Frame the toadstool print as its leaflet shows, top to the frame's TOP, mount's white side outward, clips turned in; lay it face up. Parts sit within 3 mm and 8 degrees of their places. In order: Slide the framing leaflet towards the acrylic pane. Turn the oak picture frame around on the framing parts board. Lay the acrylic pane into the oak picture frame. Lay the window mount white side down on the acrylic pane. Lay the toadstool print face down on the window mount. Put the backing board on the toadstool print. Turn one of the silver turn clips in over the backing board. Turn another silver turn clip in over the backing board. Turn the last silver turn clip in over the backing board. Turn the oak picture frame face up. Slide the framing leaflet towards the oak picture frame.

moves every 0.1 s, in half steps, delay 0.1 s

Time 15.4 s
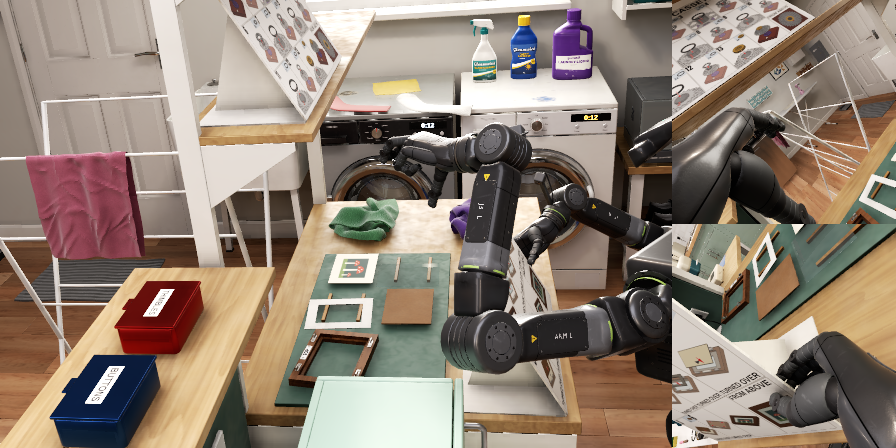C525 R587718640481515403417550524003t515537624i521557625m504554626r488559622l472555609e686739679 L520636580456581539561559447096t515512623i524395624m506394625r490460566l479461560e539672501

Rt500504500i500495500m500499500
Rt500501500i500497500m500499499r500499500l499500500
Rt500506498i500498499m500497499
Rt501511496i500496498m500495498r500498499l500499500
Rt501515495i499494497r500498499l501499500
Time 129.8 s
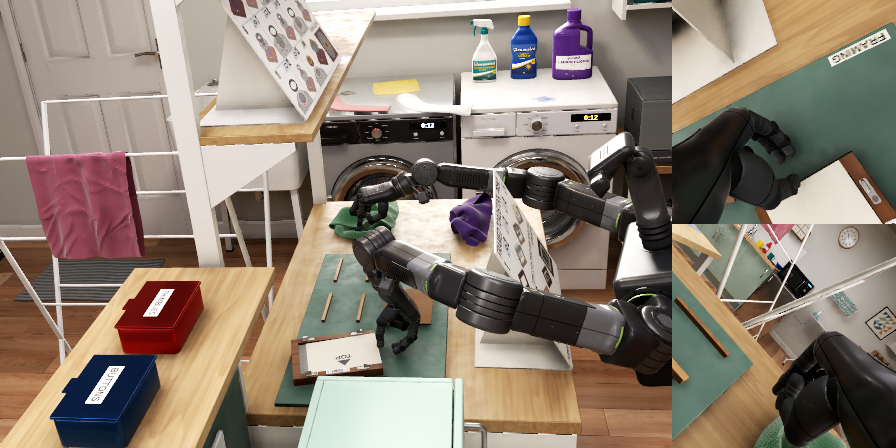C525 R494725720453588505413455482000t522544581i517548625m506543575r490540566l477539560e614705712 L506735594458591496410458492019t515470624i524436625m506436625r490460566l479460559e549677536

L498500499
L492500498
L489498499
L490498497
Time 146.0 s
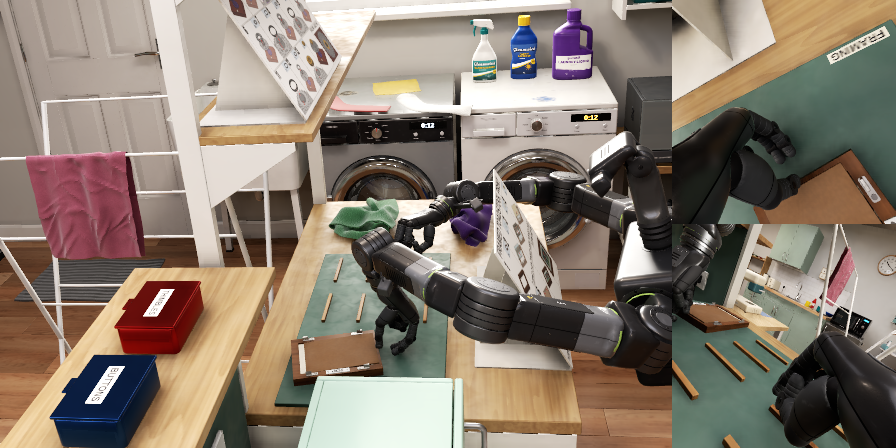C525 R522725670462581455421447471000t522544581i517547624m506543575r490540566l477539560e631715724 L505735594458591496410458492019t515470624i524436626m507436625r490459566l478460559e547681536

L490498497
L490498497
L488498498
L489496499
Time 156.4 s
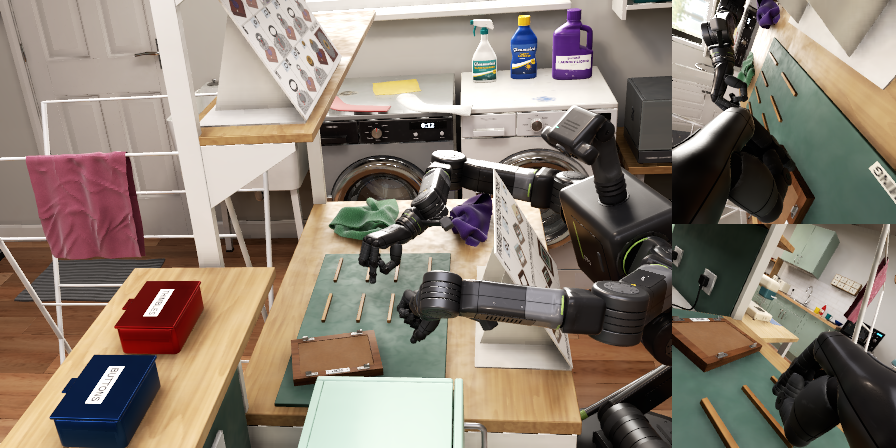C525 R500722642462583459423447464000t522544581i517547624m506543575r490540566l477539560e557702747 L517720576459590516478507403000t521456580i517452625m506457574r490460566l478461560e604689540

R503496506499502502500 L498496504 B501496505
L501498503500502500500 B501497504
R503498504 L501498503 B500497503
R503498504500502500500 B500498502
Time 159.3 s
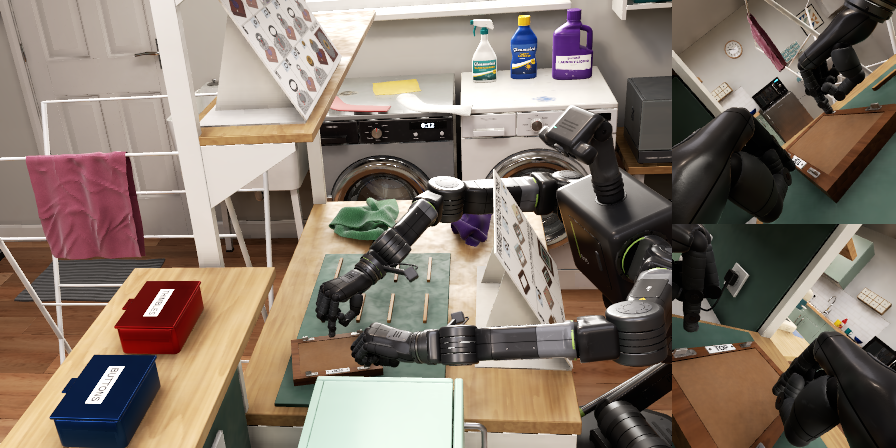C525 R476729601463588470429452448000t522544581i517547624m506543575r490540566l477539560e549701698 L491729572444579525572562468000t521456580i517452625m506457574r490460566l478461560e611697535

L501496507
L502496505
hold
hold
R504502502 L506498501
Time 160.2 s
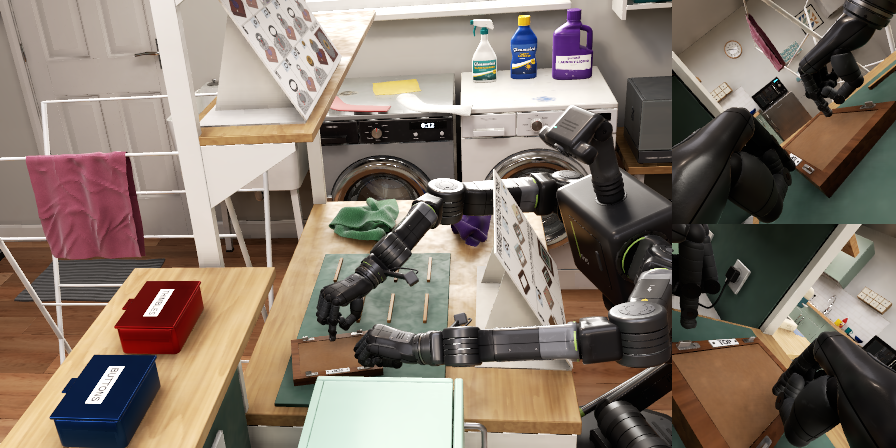C525 R476733601463588470429452448000t522544581i517547624m506543575r490540566l477539560e549704699 L494731572444579525572562468000t521456580i517452625m506457574r490460566l478461560e612698534

R504514502 L504510518
Ri499503501 L501504523
R501508503i499503501 L499502527
L494498528
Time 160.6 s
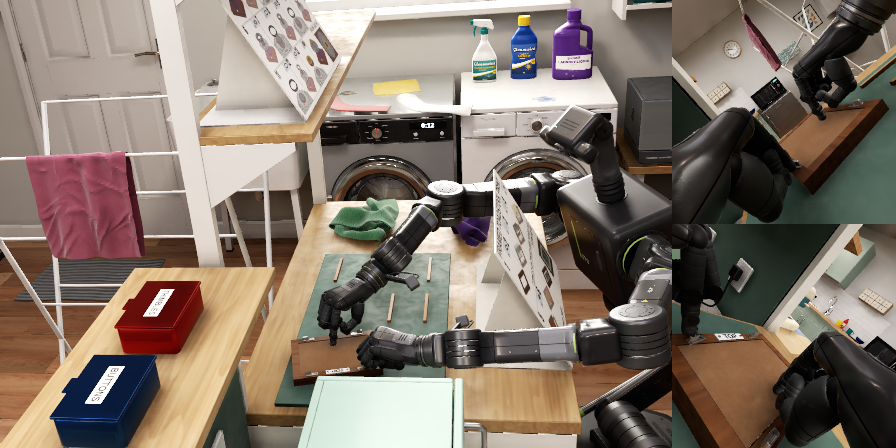C525 R476734601463587469430451448000t522544581i517549625m506543575r490540566l477539560e549704699 L494733576444579525572562468000t521456580i517453624m506457574r490460566l478461560e612698534

L488496523
L484496517i500499500
L485494510
L493484505
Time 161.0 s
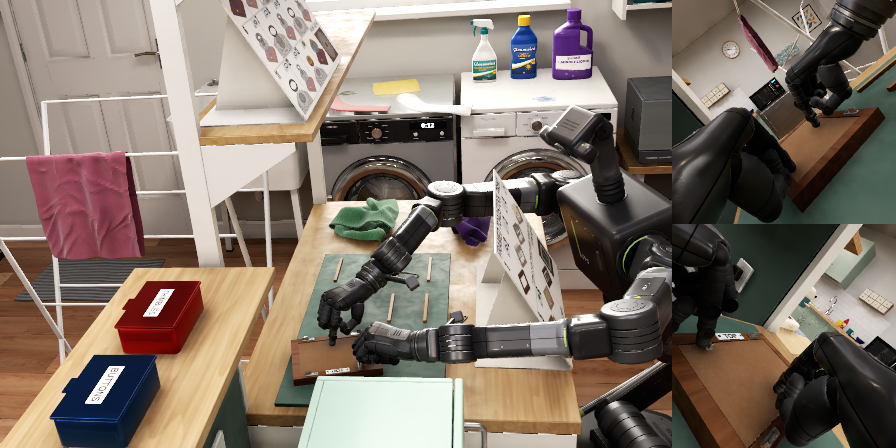C525 R476734601463587469430451448000t522544581i517551625m506543575r490540566l477539560e549705699 L491733580444579525572562468000t521456580i518454624m506457574r490460566l478461560e609697536

Ri500499500 L493474501i500499501
L467472489i499498501
Ri500498499 L435482477
Ri501494498 L415492468i500499500
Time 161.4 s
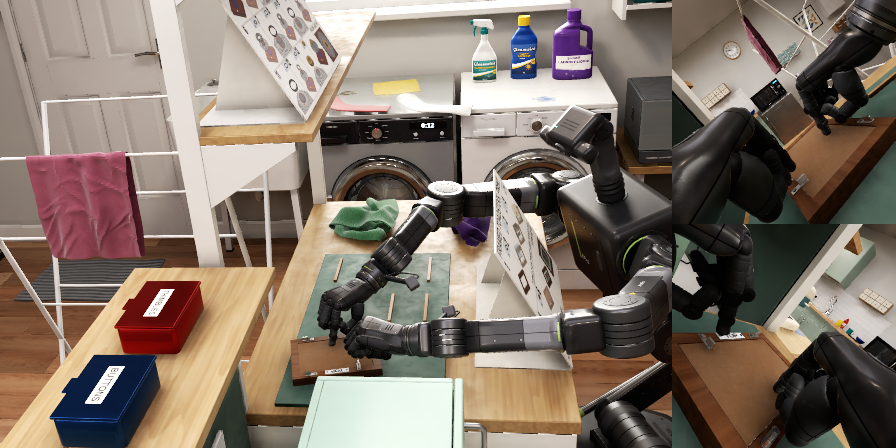C525 R476734601463587469430451448000t522544581i517551625m506543575r490540566l477539560e549705699 L484729577444579525572562468000t521456580i517453624m506457574r490460566l478461560e603697540

L410496465
Ri501494498 L419502470
Ri501494498 L434510476
Ri501494497 L459516487
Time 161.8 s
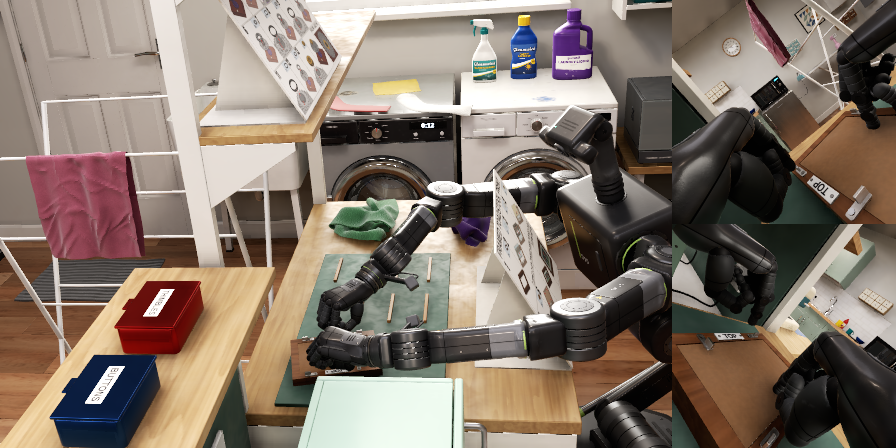C525 R476734601463587469430451448000t522544581i517549625m506543575r490540566l477539560e549705699 L467730571444579526572561468000t521456580i517452624m506457574r490460566l478461560e587705554

Ri501493497 L483518502
L495512513
Ri501492497 L497504523
L499498527
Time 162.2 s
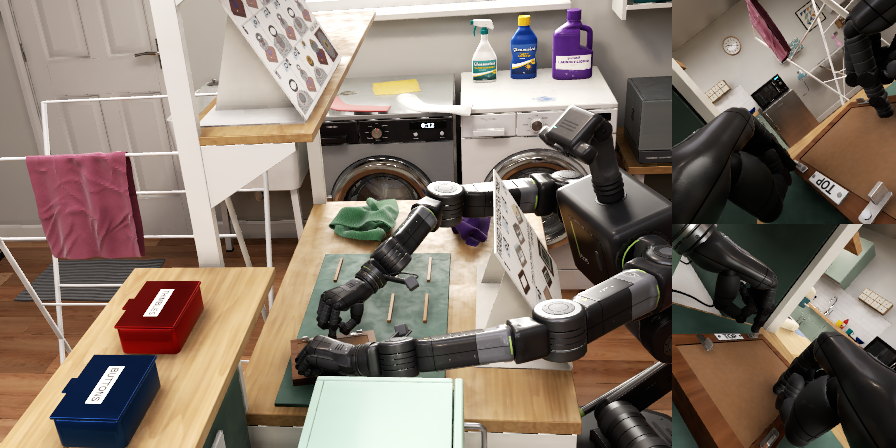C525 R476734601462587469430451448000t522544581i517549625m506543575r490540566l477539560e549705699 L464733572444579525572562468000t521456580i517452624m506457574r490460566l478461560e584708557

Ri502490496 L505496528i499496502
Ri502489496 L512496524
Ri502488495 L516496520
R504508502i502489495 L515492515i500501500
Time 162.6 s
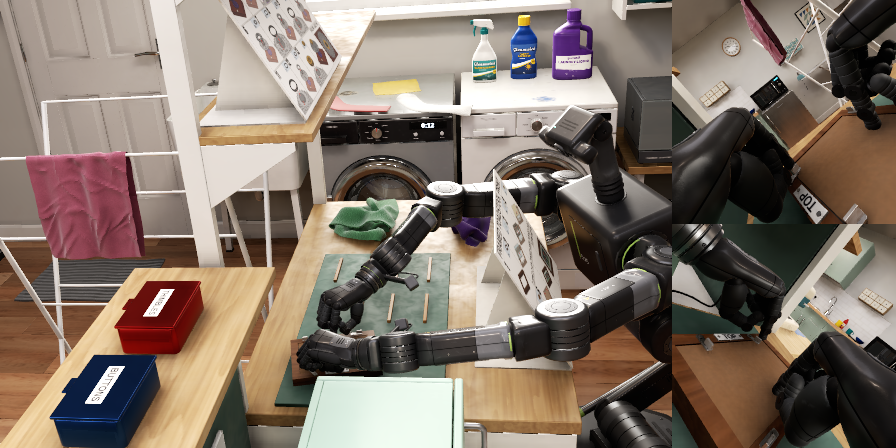C525 R476734601462587469430451448000t522544581i517547624m506543575r490540566l477539560e549705699 L465733577444579525572562468000t521456580i517448626m506457574r490460566l478461560e586706555

Ri502491496 L507484508i500503499
Ri502491496 L500478504
Ri501492496 L496476503i501503499
Ri501491496 L498480504
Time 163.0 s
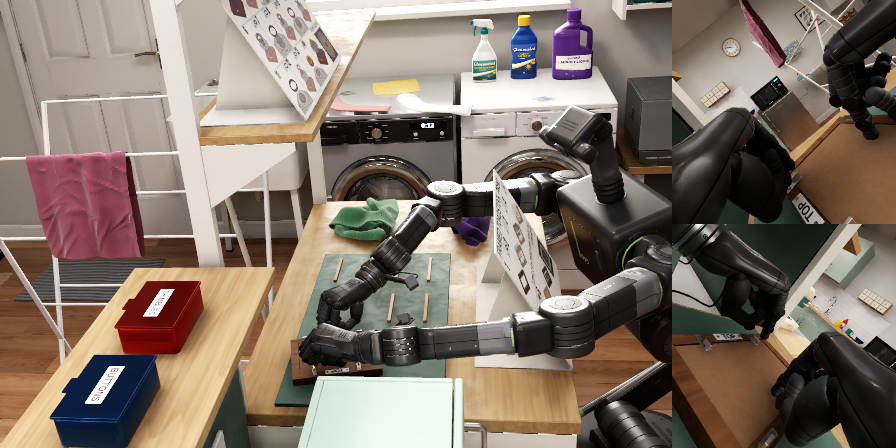C525 R476734601462587469430451448000t522544581i519546624m506543575r490540566l477539560e549704699 L465730578444579525572562468000t521456580i517451625m506457574r490460566l478461560e587704554

L501488503i500501500
Ri500491496
Ri499490495
Ri498493496
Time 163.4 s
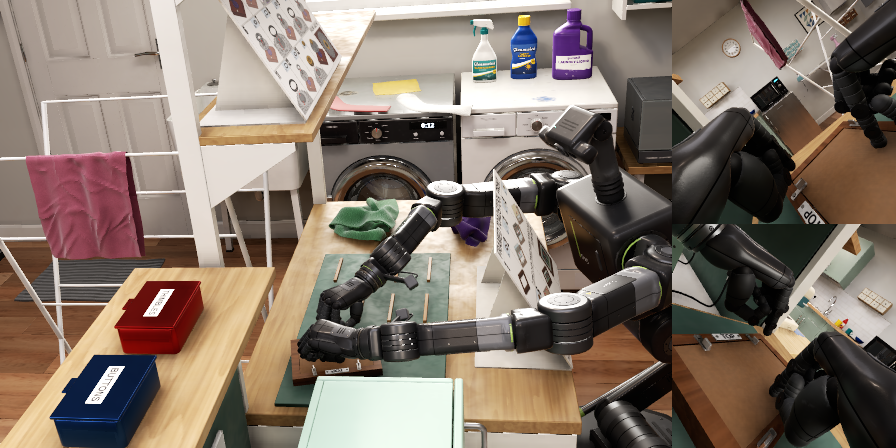C525 R476734601463587469430451448000t522544581i519542623m506543575r490540566l477539560e549704699 L465729578444579525572562468000t521456580i517452625m506457574r490460566l478461560e586703555

Ri500493497
hold
R502504505 L510498507
R502494505i501493496 L524500511
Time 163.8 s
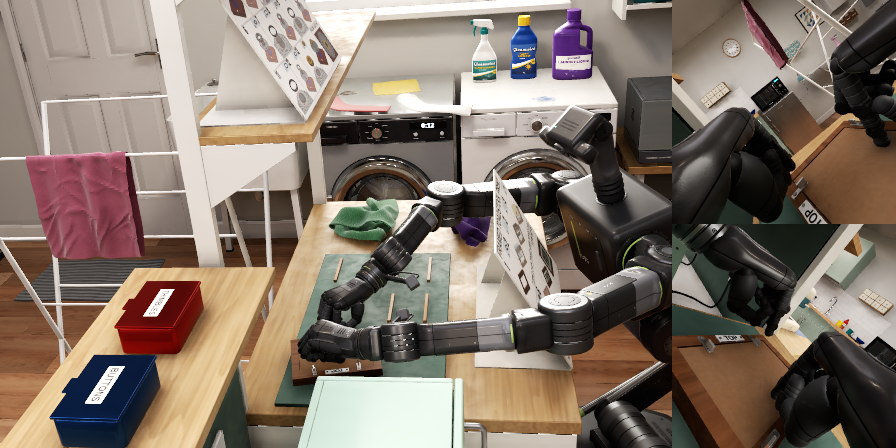C525 R476734601463587469430451448000t521543581i518542622m506543575r490540566l477539560e549704699 L465729578444579525572562468000t521456580i517452625m506457574r490460566l478461560e586703555

R516482517i501494496e498484517 L545504513
R540472535i500496497e495474552 L565510519
R560472553i498504502 L562518520
R566488558500502500500i499508504 L535528514
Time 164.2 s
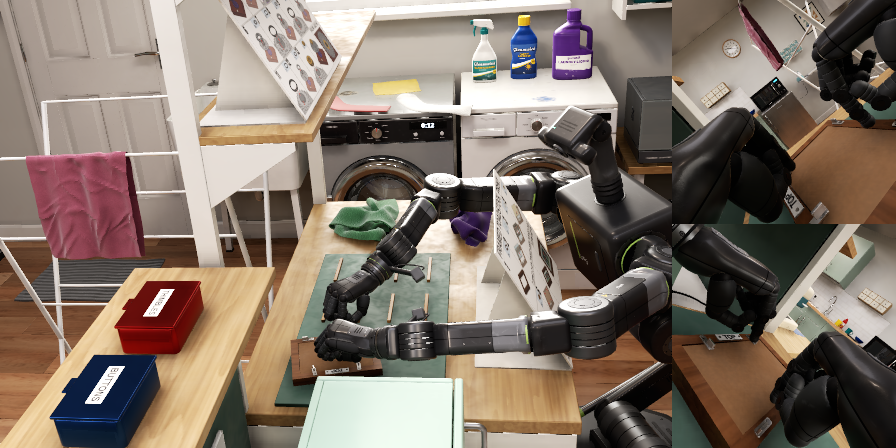C525 R483730607462587469430452448000t521544581i519538620m506543575r490540566l477539560e548700709 L476731581443578525572562468000t521456580i517452625m506457574r490460566l478461560e596699545

R552506543i498509505 L512530507
R526522519 L501518503
R512520495i499504502 L502506501
R509510482
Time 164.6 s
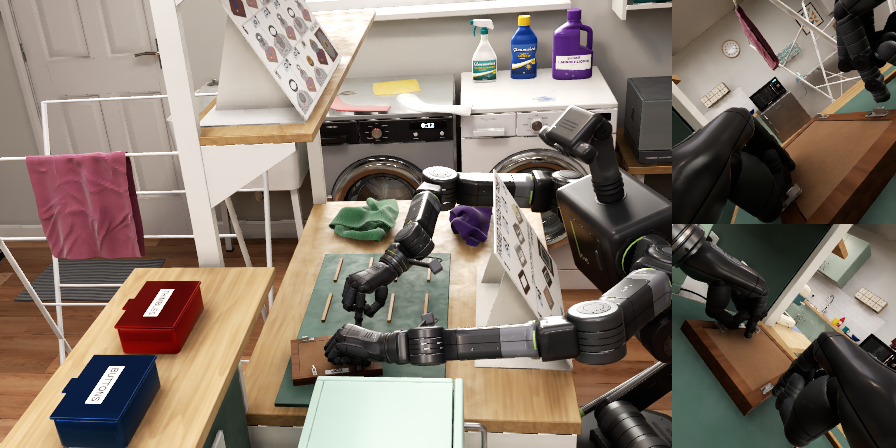C525 R490732612462587470429452449000t521544581i517546624m506543575r490540566l477539560e547701716 L478735582443578525572562468000t521456580i517452625m506457574r490460566l478461560e597702544

R505500478
R502498476i500501500
R493498478
R487498482e502496471 Lt500501500i500502499
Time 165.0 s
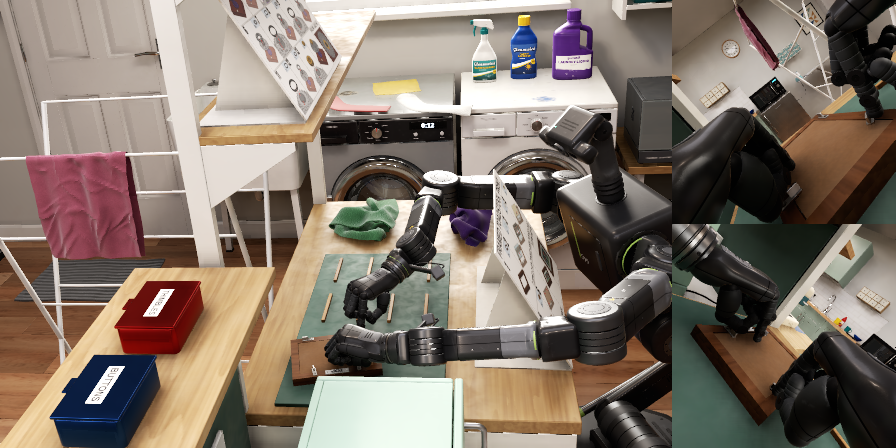C525 R490733607463588470429452448000t521544581i518546624m506543575r490540566l477539560e547703712 L478735582443578525572562468000t521455580i517451625m506457574r490460566l478461560e597702544

R488494489
R496484495
R487478502i499503501 Li500501500
R466474509 Li500499500
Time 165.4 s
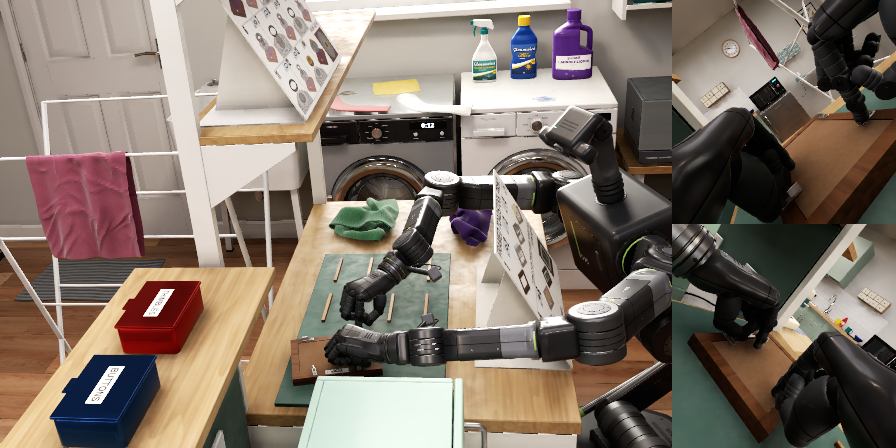C525 R488731605463588470429452448000t521543581i518545623m506543575r490540566l477539560e548701708 L478735581443578525572562468000t521456580i517451625m506457574r490460566l478461560e597702544

R433482514 Li500501500
R403490521 Li501504499
R395500523
R400506521 Li501504499
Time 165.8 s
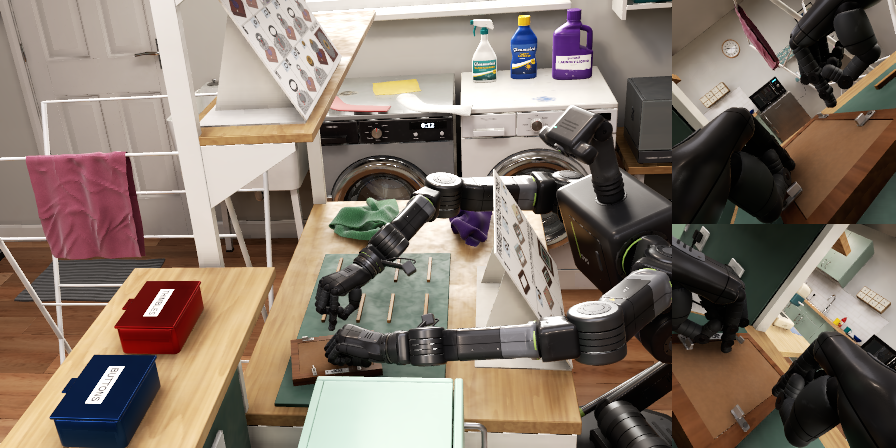C525 R470729608463588470429453448000t521544581i517546624m506543575r490540566l477539560e548702701 L478735581443578525572562468000t521456580i517451625m506457574r490460566l478461560e597702544

R434514512
R469522504
R490518493 Lt501500500i500504499
R500510484
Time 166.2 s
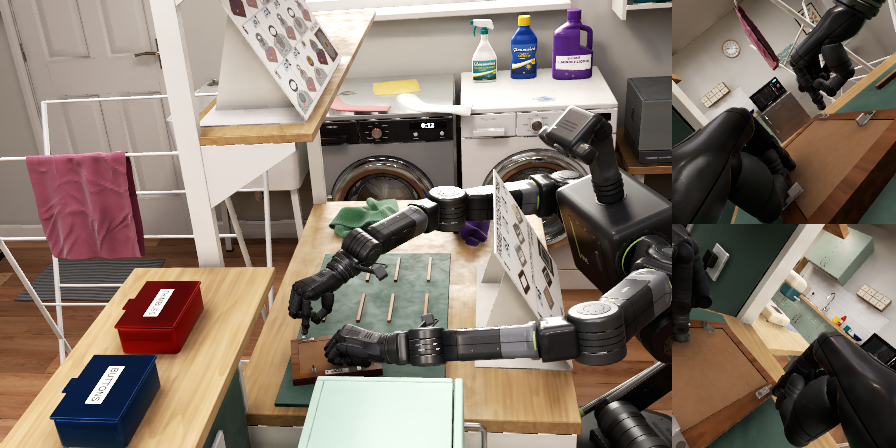C525 R460732609463588470429452448000t521544581i517546624m506543575r490540566l477539560e550706694 L478735581443578525572562468000t521456580i518452625m506457574r490460566l478461560e597702544

R505502478
R511498476
R516498479
R521498486i500502501
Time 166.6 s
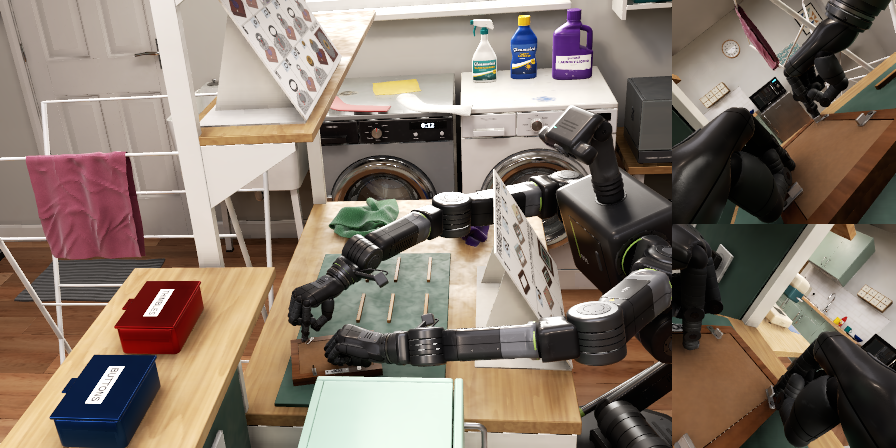C525 R461733604463588470429452448000t521544581i517546624m506543575r490540566l477539560e552707687 L478735581443578525572562468000t521456580i517452625m506457574r490460566l478461560e597702544

R520492493i500503501e501490503
R510484498e503488495
R502478501
R501478503 L501506503t499500500i501504498
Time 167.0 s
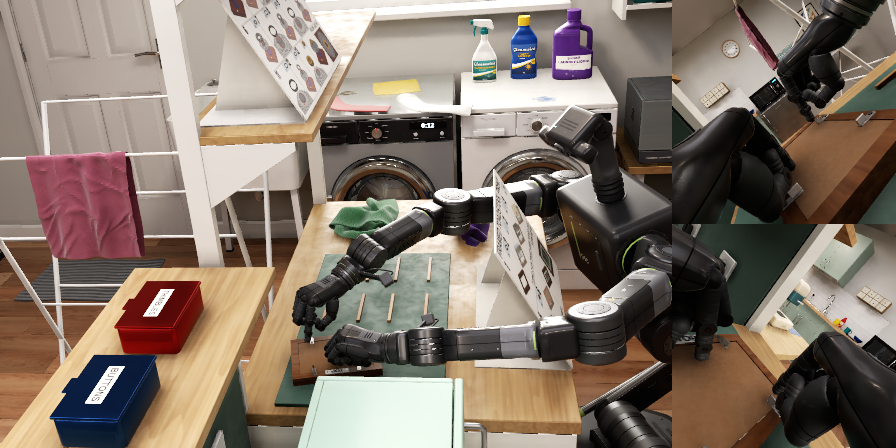C525 R463731602463588470429452449000t521544581i517549625m506543575r490540566l477539560e552705688 L478735581443578525572562468000t522456580i517452625m506457574r490460566l478461560e597701544

R501480503i500499500
Li501506498
hold
R503498504
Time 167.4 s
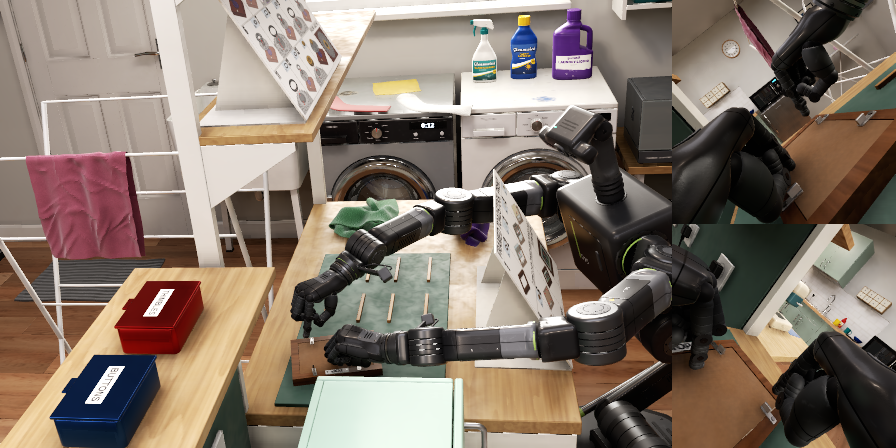C525 R463729602463588470429452448000t521544581i518547624m506543575r490540566l477539560e553704686 L478735581443578525572562468000t521456580i517452625m506457574r490460566l478461560e597702544

Li501505498
hold
R504498505498502499500 L504504502
R502498508493506496500 L504496502i500502499
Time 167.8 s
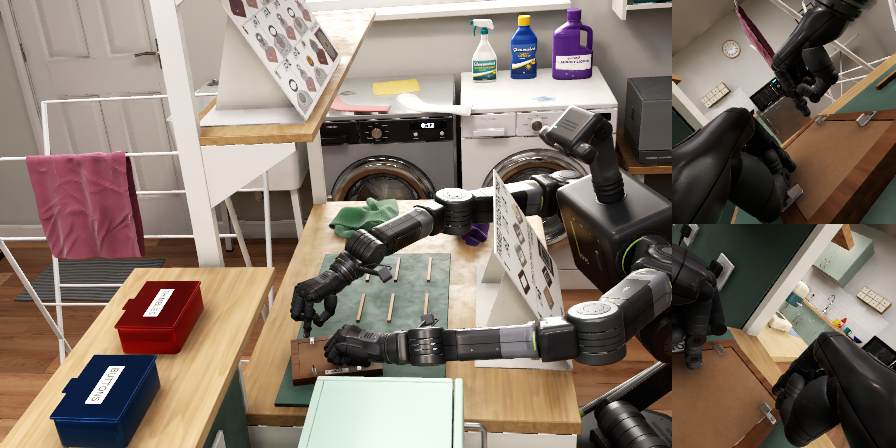C525 R462729602463588470429452449000t521544581i518547624m506543575r490540566l477539560e553704686 L478735582443578525571562468000t521456580i518454624m506457574r490460566l478461560e597702544

R500498516487512495500 L500486500501500498500i500504499
R502500526475524491500e484516543 L490478490511496497500
R500500534465534488500e484532551 L480474478521490495500
R496502541459540487500e485542544 L468480462534482491500i499497501
